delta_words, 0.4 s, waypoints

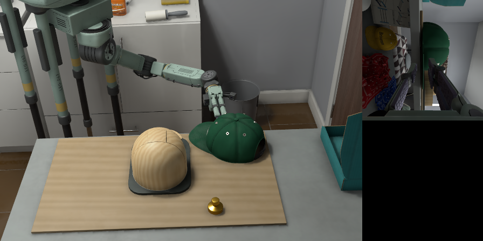R 105 1088 1458, 10 2 -100, 0 -100 -2, 26. Base. Camera 1898, -2 60 80, 100 4 0

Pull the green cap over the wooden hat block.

R right 7 up 1 near 46 tipnear 1 B500500500
